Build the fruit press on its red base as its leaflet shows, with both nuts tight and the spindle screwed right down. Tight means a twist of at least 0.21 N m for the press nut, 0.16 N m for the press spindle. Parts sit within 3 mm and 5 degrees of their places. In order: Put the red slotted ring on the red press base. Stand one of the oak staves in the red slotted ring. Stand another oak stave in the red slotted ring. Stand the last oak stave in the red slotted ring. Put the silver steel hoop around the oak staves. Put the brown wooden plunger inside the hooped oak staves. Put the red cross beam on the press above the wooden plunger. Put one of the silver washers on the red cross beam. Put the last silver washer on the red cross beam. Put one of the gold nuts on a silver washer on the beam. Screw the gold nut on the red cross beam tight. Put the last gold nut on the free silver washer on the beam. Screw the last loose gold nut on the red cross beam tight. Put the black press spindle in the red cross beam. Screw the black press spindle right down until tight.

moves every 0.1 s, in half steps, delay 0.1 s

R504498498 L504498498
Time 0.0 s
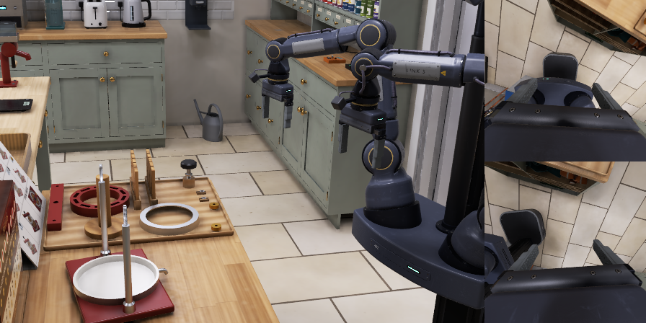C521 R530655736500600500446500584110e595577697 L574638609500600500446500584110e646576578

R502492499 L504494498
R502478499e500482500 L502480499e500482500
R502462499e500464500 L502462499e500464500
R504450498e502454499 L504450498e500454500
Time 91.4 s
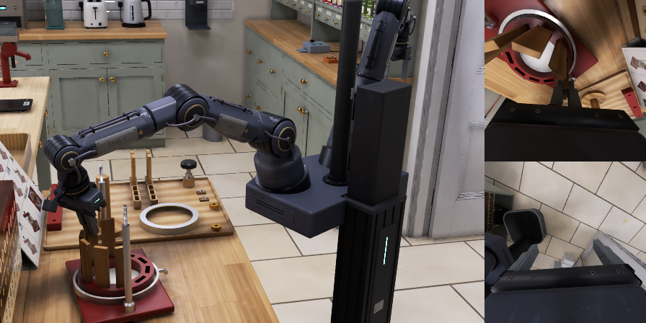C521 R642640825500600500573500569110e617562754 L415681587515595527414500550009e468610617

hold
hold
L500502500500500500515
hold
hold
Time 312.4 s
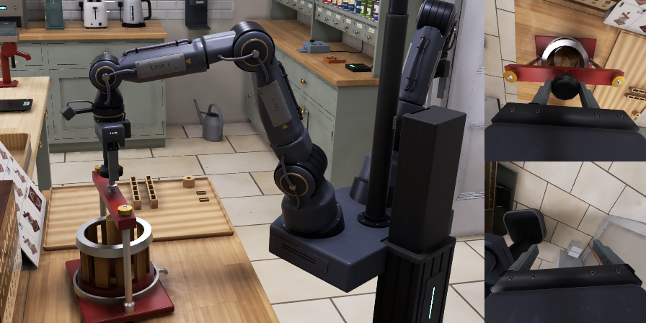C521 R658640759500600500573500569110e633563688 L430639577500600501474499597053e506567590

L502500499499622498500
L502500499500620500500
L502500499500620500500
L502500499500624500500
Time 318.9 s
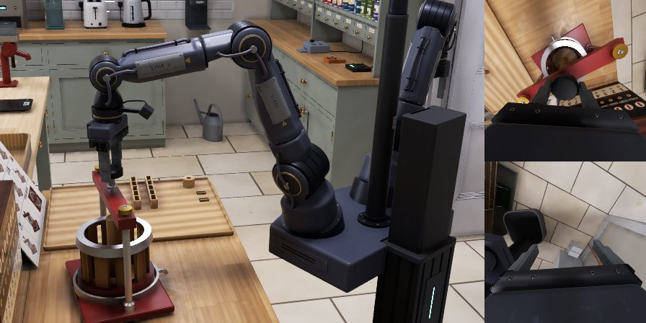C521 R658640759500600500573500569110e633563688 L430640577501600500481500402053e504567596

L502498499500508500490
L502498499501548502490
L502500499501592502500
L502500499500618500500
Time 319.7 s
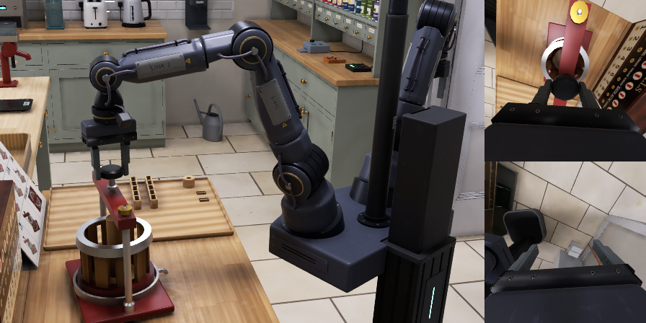C521 R658640759500600500573500569110e633563688 L430640576500600499404500471053e505567593

L503500501502622499500
L503500501502620499500
L503500501502622499500
L503500501502620499500
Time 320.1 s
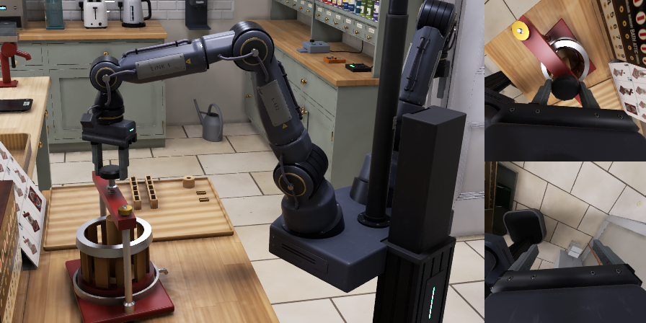C521 R657640759500600500573500569110e633563688 L430640576500600499411500546053e506567592

L503500501501622497500
L503500501501620497500
L503500501501622497500
L502500499501620497500
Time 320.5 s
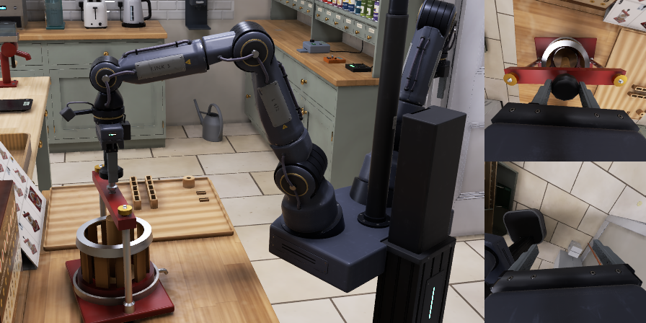C521 R658640759500600500573500569110e633563688 L430640576500600500477500597053e506567590

L504500498499620498500
L504500498500620500500
L502500499502620499500
L502500499502624499500
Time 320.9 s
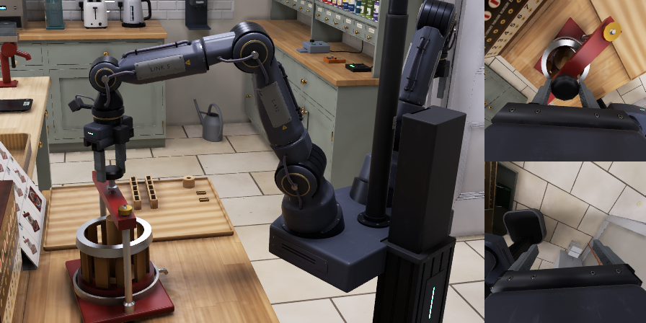C521 R657640759500600500573500569110e633563688 L430640577500600500559500581053e506568589

L502500499500620500500
L502500499500620500500
L502500499501620497500
L502500499501620497500
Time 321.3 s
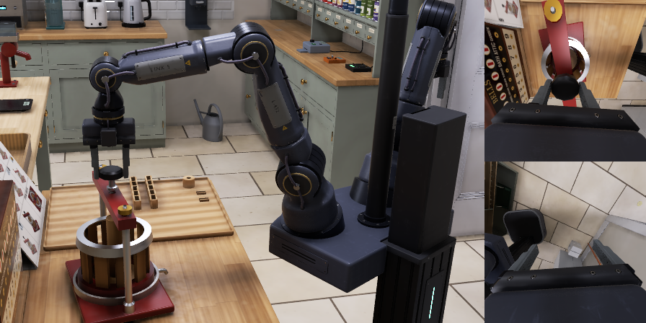C521 R658640759500600500573500569110e633563688 L430641577500600500600500495053e506568588

L502500499499616498500
L502500499499590498500
L502500499499558498500
L502500499499544498500
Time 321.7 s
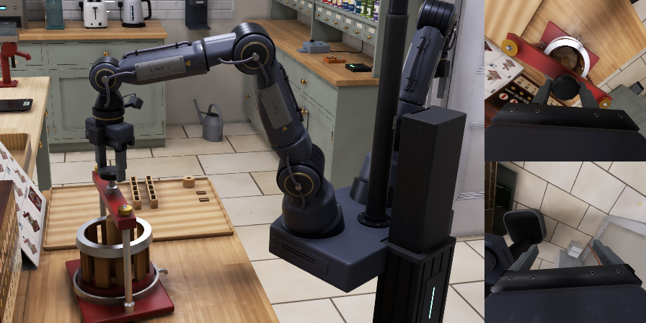C521 R658640759500600500573500569110e633563688 L430641577500600500575500434053e507568588

L502500499499540498500
L502500499499540498500
L502500499499538498515
L502500499499524498510
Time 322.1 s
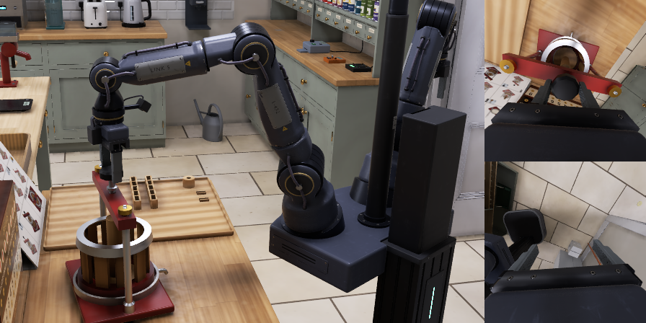C521 R658640759500600500573500569110e633563688 L430641577500600500552500414053e507568587

hold
hold
hold
L500498500500500500500
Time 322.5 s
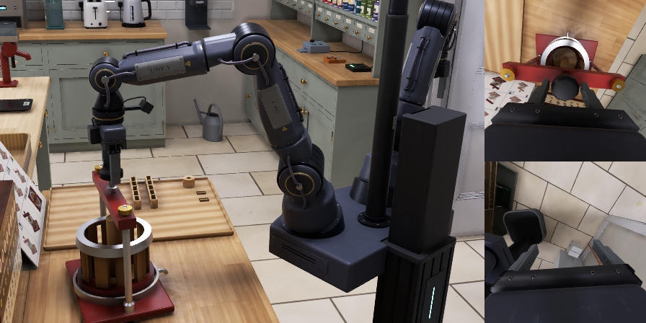C521 R658640759500600500573500569110e633563688 L431641577500600500542500409063e507568587

L502498499500492500500
L501498497500454500500
L501500497500410500500
L500500500500390500500
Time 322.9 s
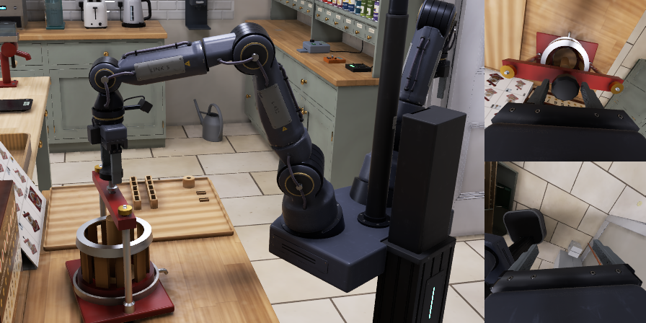C521 R658640759500600500573500569110e633563688 L431641577501600500554500416063e506568588

L502500499500384500500
L502498499500382500500
L501498497498384501500
L502498499498384501500
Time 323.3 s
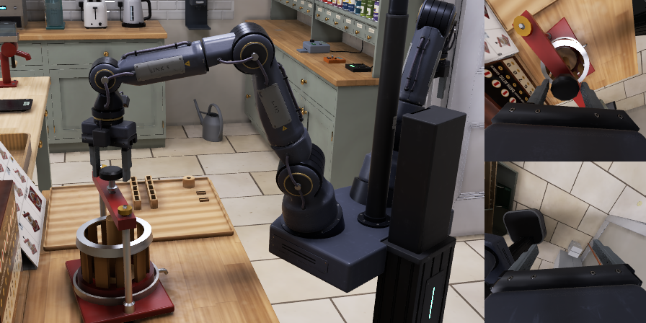C521 R658640759500600500573500569110e633563688 L430641577500600500598500482063e506568588

L502500499500384500500
L502500499500386500500
L502500499500384500500
L502498499500382500500
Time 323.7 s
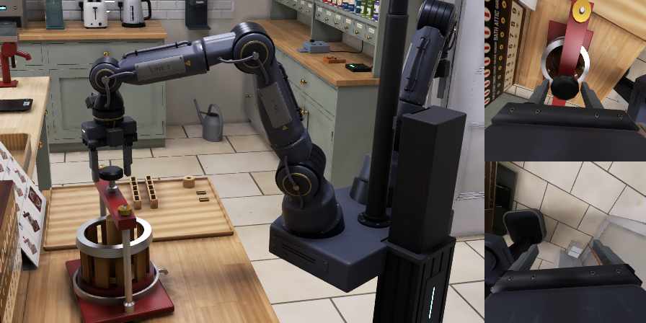C521 R658640759500600500573500569110e633563688 L430641577500600500580500560063e506568589

L500498500500390500500
L500498500500416500500
L502500499500442500500
L501500497500458500500
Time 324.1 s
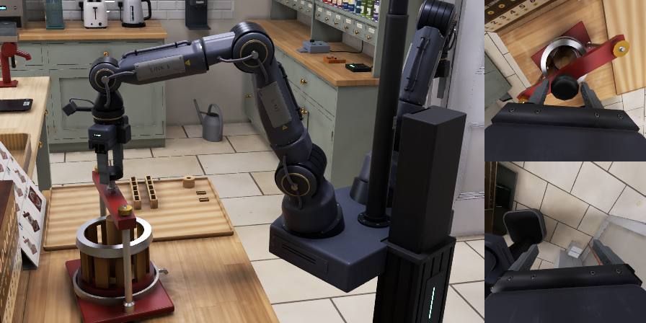C521 R658640759500600500573500569110e633563688 L430641577500600500517500599063e506568590

L501498497500462500500
L502498499500462500500
L502498499500456500500
L502500499500430500500
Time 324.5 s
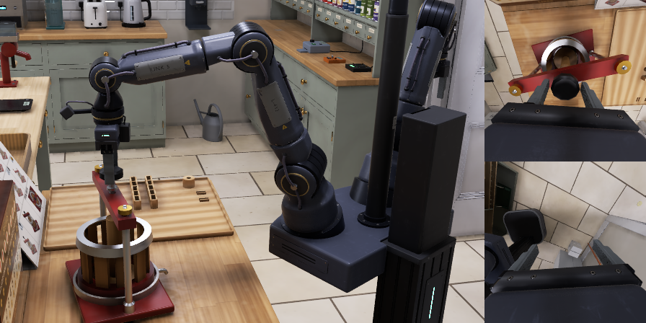C521 R658640759500600500573500569110e633563688 L431641577501600500483500599063e506568590

L500500500500404500500
L500500500500388500500
L502498499500386500500
L501498497498384501500
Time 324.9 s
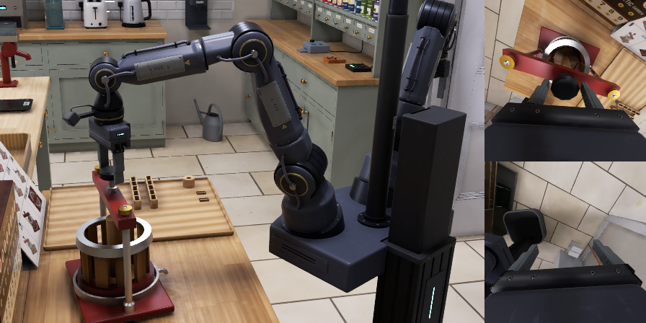C521 R658640759500600500573500569110e633563688 L430641577501600500432500573063e505568591

L502500499498386501500
L502500499500382500500
L502500499500384500500
L500498500500384500500
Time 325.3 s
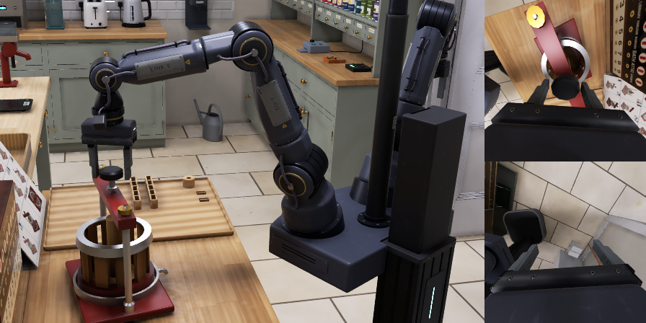C521 R658640759500600500573500569110e633563688 L431641577501600500400501498063e505567592

L500498500498394501500
L501498497498432501500
L501500497501472502500
L502500499
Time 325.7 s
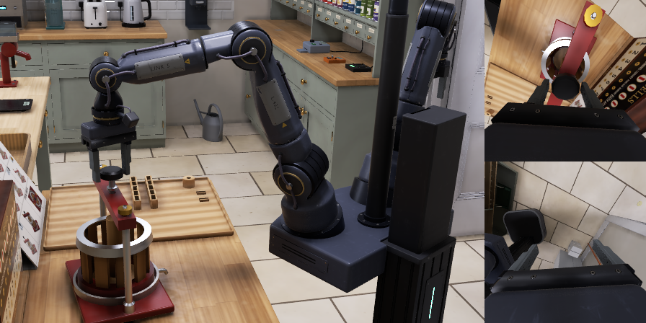C521 R658640759500600500573500569110e633563688 L430641577501600499425500433063e505567593

L502500499500500500500
L502498499500502500460
L502498499500502500460
L502498499500500500460
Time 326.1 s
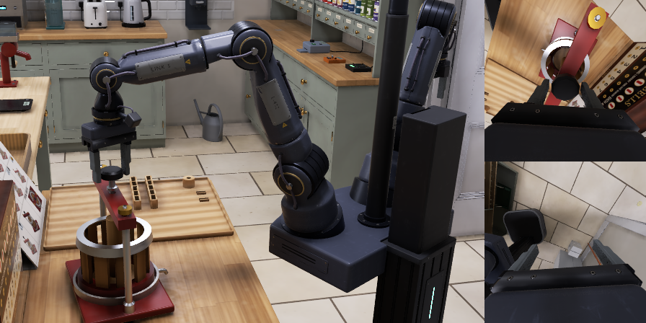C521 R658640759500600500573500569110e633563688 L430641577500600500427500432063e505567593

L502500499
hold
L502500499500500500460
L502500499500508500490
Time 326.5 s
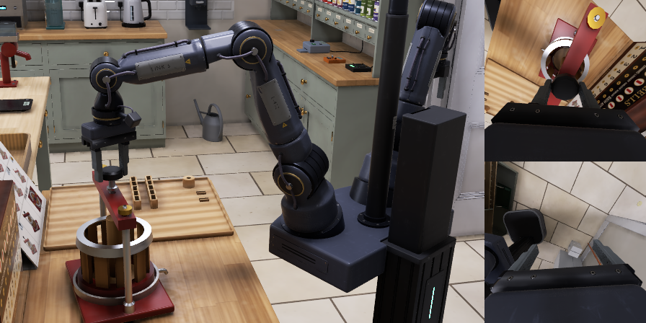C521 R658640759500600500573500569110e633563688 L430641576500600500427500432053e505567593

L502500499500546500490
L502500499500590500490
L502500499500612500500
L502500499500616500500
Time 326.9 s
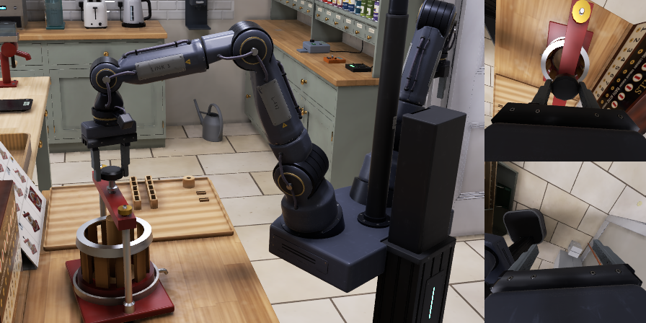C521 R658640759500600500573500569110e633563688 L430641576500600500409500458053e505567593

L502500499502618499500
L502500499502616499500
L502500499500616500500
L502500499500616500500
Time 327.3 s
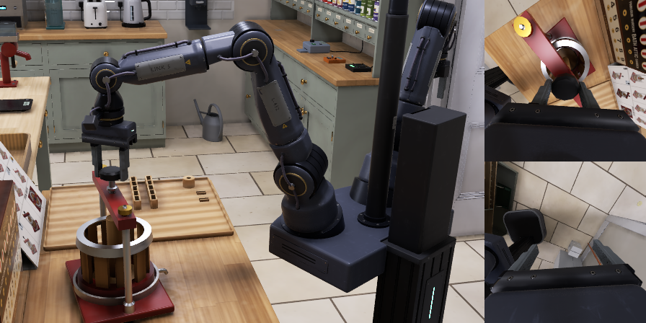C521 R658640759500600500573500569110e633563688 L430641576500600500408500539053e506567591

L502500499502616499500
L502500499502618499500
L502500499500618500500
L502500499500616500500
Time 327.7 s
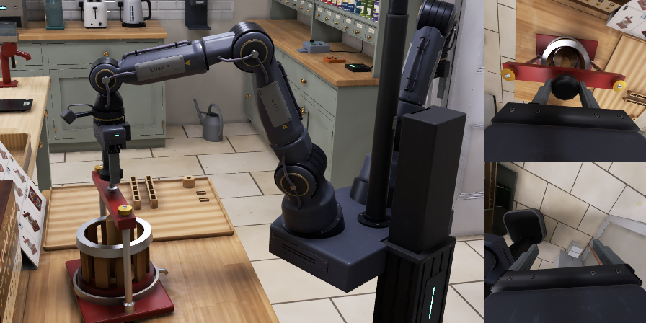C521 R658640759500600500573500569110e633563688 L430641577500600500468500595053e506568590

L502500499500614500500
L502500499500616500500
L502500499500616500500
L502502499500614500500
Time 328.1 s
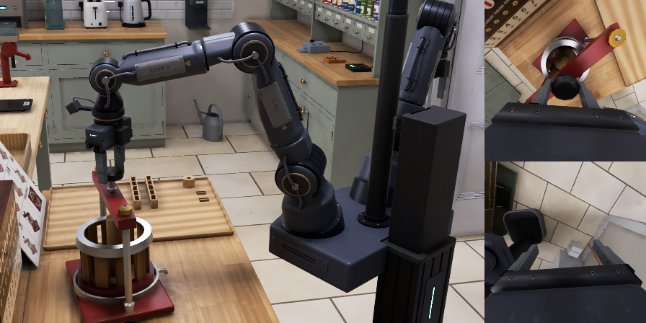C521 R658640759500600500573500569110e633563688 L430641577500600500558500581053e506568589

L502502499499614498500
L502502499499610498500
L502500499500586500500
L502500499500558500500
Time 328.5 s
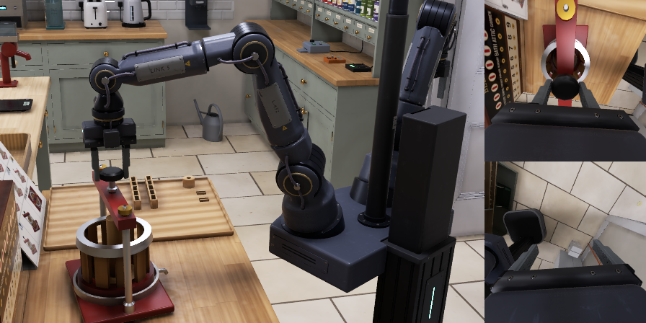C521 R658640759500600500573500569110e633563688 L430641577500600500597500523053e506568588

L502500499499542498500
L502500499500536500500
L502500499500538500500
L502500499499540498500
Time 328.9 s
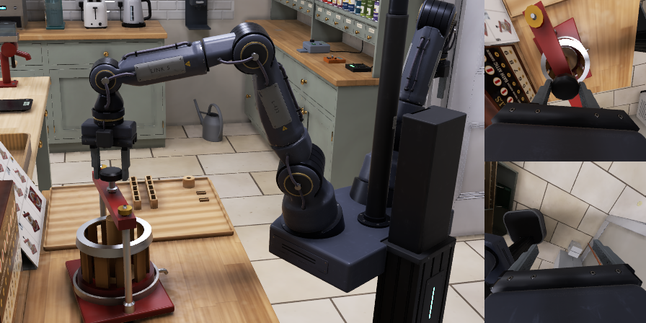C521 R658640759500600500573500569110e633563688 L430641577500600500599500488053e506568588

L502500499499538498500
L502500499500536500500
L502500499500538500500
L502500499499538498500
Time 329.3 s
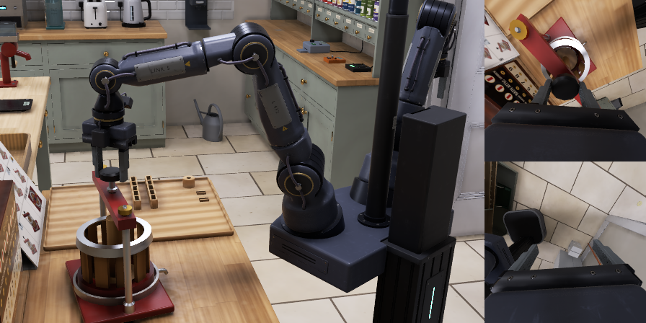C521 R658640759500600500573500569110e633563688 L430641577500600500592500461053e506568588

L502500499499538498500
L502500499500544500500
L502500499499570498500
L502502499499590498514
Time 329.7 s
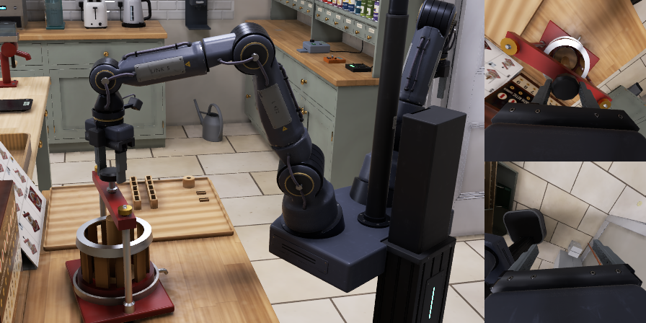C521 R658640759500600500573500569110e633563688 L430641577500600500577500436053e507568587

L502502499499566498510
L502500499499528498500
hold
L502498499500492500500
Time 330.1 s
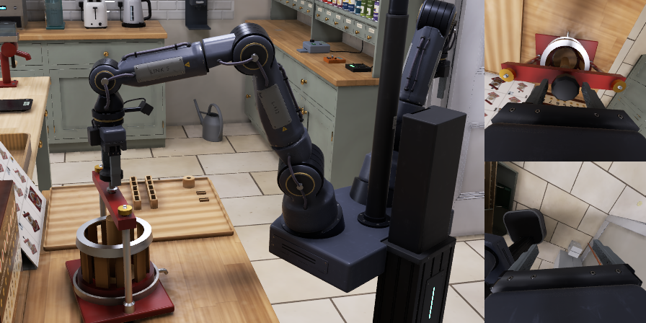C521 R658640759500600500573500569110e633563688 L430642577500600500542500409063e506568587

L502500499500452500500
L501500497500410500500
L499500498500388500500
L500498500500386500500
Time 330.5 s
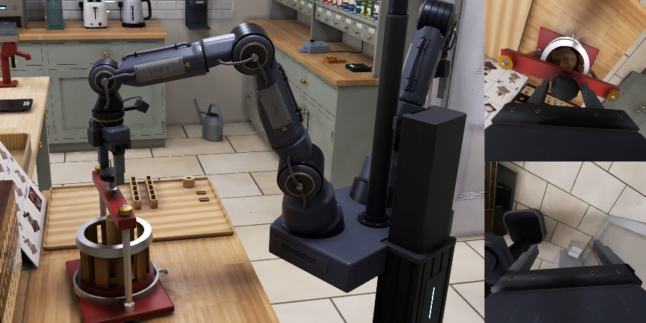C521 R658640759500600500573500569110e633563688 L431642576501600500569499428063e506568587

L502498499498386501500
L502498499498384501500
L502498499500384500500
L502500499500384500500
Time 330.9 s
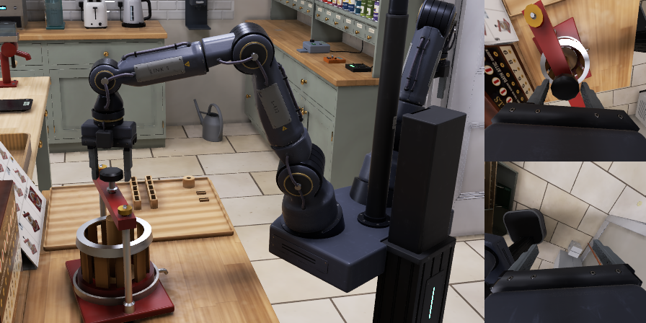C521 R658640759500600500573500569110e633563688 L430642577500600500600500502063e506568588

L502500499500384500500
L502500499500386500500
L502498499500384500500
L502498499500384500500
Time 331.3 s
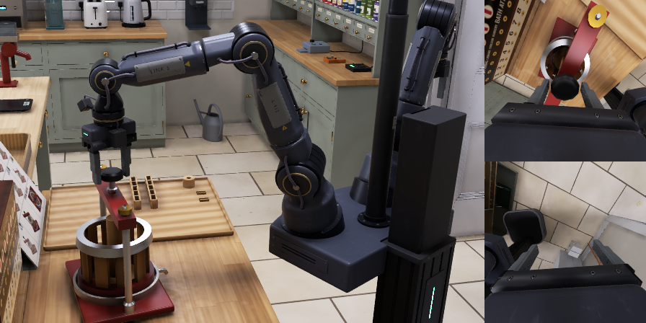C521 R658640759500600500573500569110e633563688 L430642577500600500566500576063e506568589

L500498500500384500500
L502500499500384500500
L502500499500384500500
L501500497500384500500
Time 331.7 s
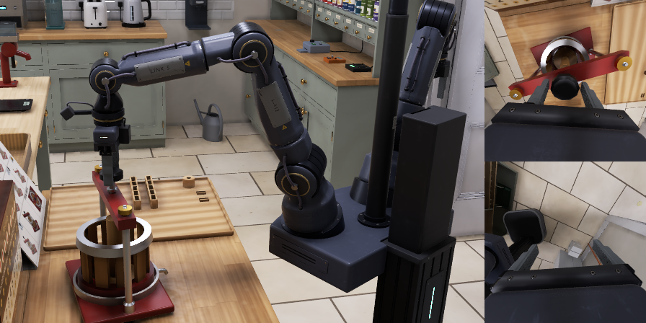C521 R658640759500600500573500569110e633563688 L431642577500600500477500597063e506568590

L499498498500384500500
L500498500500384500500
L503500501500384500500
L502500499500384500500e497498514
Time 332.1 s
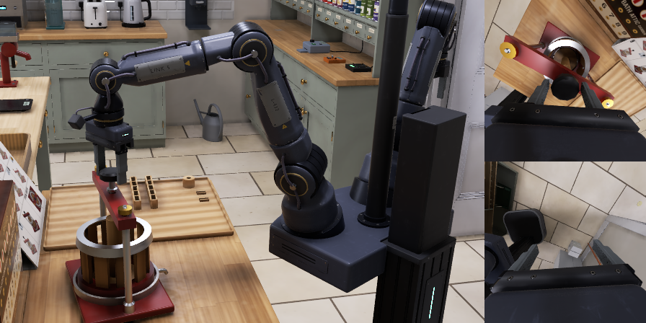C521 R658640759500600500573500569110e633563688 L430641577500600500418500557063e505568591

L502500499500386500500
L500498500498382501500
L501500497500384500500
L501498497500392500500
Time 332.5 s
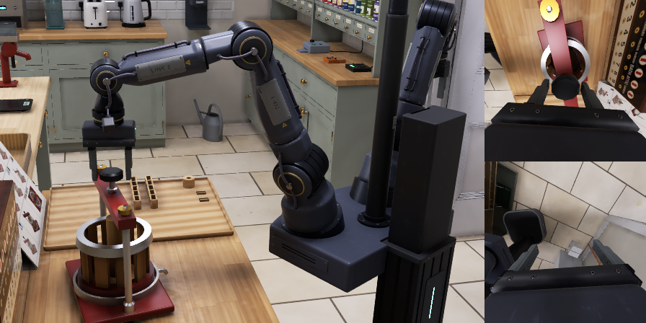C521 R658640759500600500573500569110e633563688 L430642577500600500403500477063e505567593

L501498497500432500500
hold
L502500499
hold
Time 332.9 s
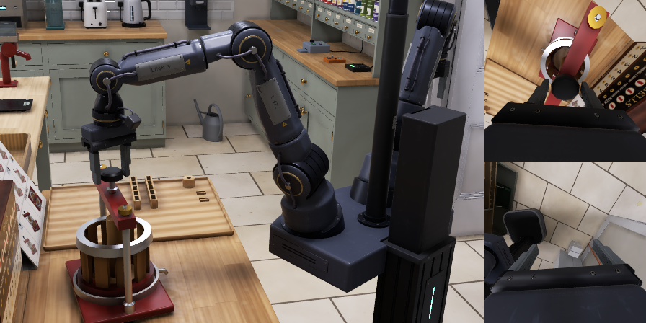C521 R658640759500600500573500569110e633563688 L430642576500600500427500432063e505567594

L502500499500500500460
L502498499500500500460
L502498499500500500460
hold
L500500500500500500460
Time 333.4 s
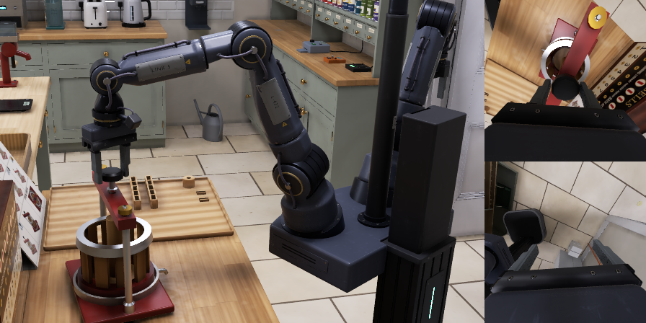C521 R658640759500600500573500569110e633563688 L430642576500600500427500432053e505567594

L502500499500500500490
L502500499500508500490
L502500499500546500490
L502500499500590500500
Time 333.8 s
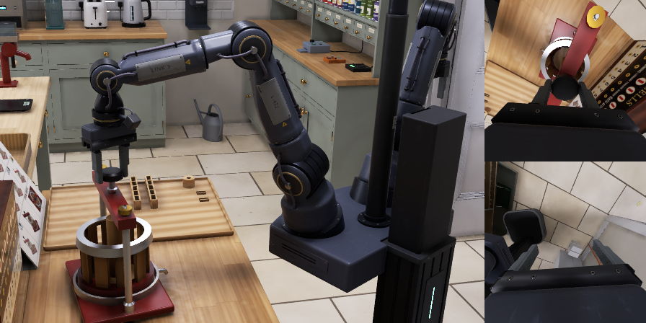C521 R658640759500600500573500569110e633563688 L430642576500600500424500435053e505567594

L502500499500612500500
L502500499500616500500
L503500501502616499500
L503500501502616499500
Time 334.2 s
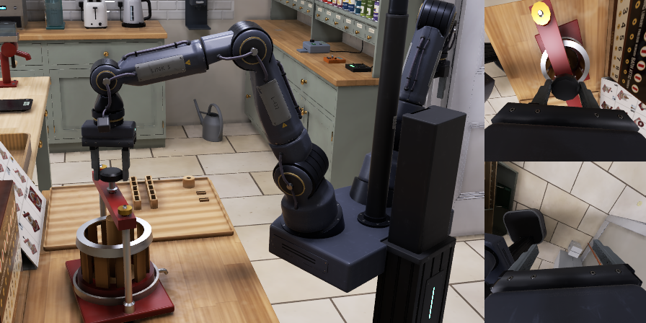C521 R657640759500600500573500569110e633563688 L430642576500600500400500509053e505567593

L503500501502616499500
L503500501502618499500
L503500501502618499500
L503500501502616499500
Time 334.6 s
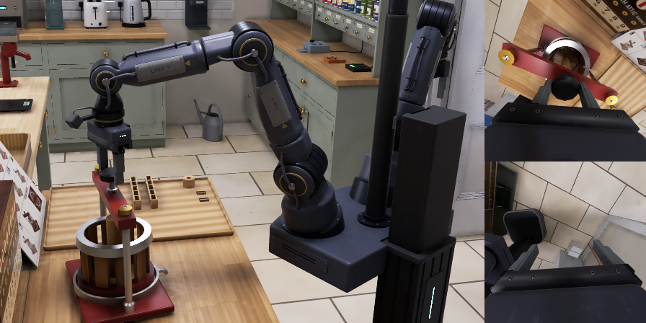C521 R657640759500600500573500569110e633563688 L430642576500600500440500580053e506567591

L503500501501616497500
L503500501499614498500
L502500499500618500500
L504500498500614500500
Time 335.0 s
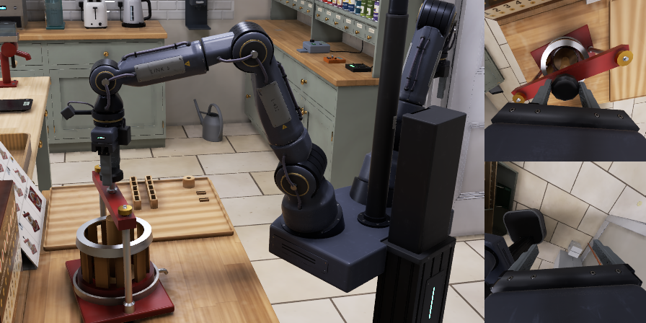C521 R657640759500600500573500569110e633563688 L430642577500600500519500598053e506567590

L504500498500584500500
L502500499500558500500
L502500499500542500500
L502500499500538500500
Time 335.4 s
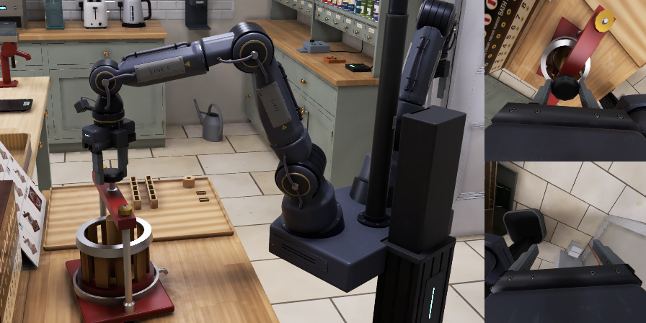C521 R658640759500600500573500569110e633563688 L430642577500600500569500573053e506568589

L502500499500538500500
L502500499500538500500
L502500499500538500500
L502500499500538500500
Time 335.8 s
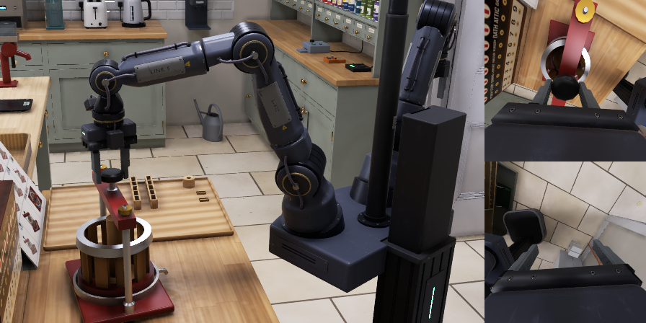C521 R658640759500600500573500569110e633563688 L430642577500600500586500551053e506568589

L502500499500538500500
L502500499500538500500
L502500499499538498500
L502500499499538498500
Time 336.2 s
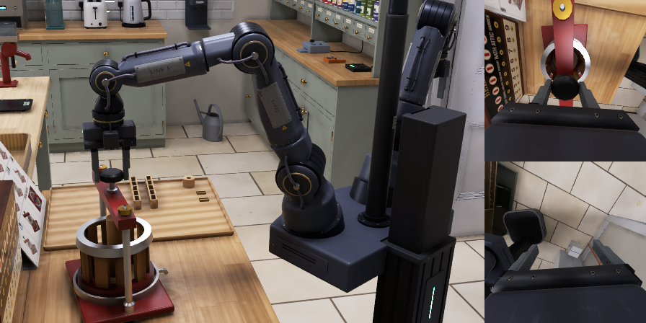C521 R658640759500600500573500569110e633563688 L430642577500600500597500525053e506568589

L502500499500538500500
L502500499500538500500
L502500499499538498500
L502500499499538498500
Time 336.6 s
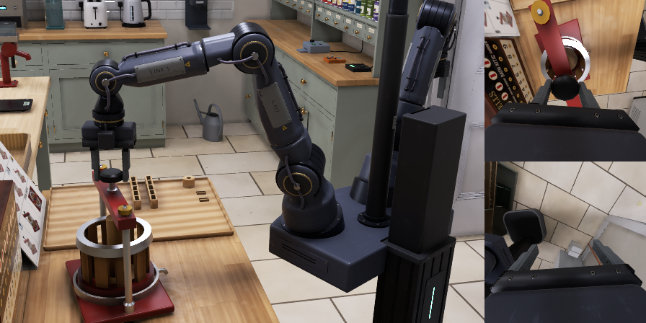C521 R658640759500600500573500569110e633563688 L430642577500600500600500498053e506568588

L502500499500538500500
L502500499502538499500
L502500499499538498500
L502500499499538498500
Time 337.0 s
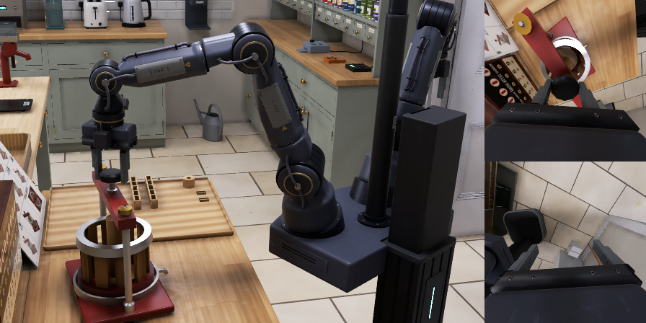C521 R658640759500600500573500569110e633563688 L430642577500600500595500470053e506568588

L502500499499538498500
L502500499499538498500
L502500499499538498500
L502500499499538498500
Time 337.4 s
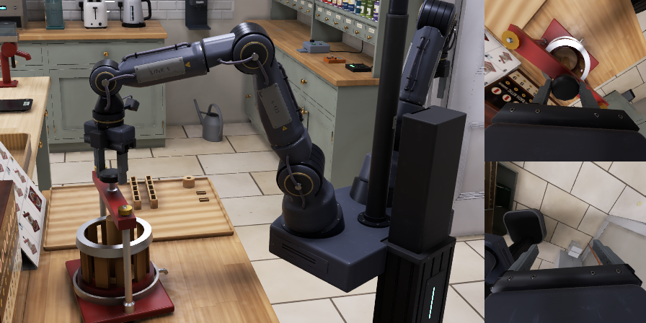C521 R658640759500600500573500569110e633563688 L430642577500600500584500445053e506568588

L502500499499540498500
L502500499499538498500
L502500499499538498500
L502500499499538498500
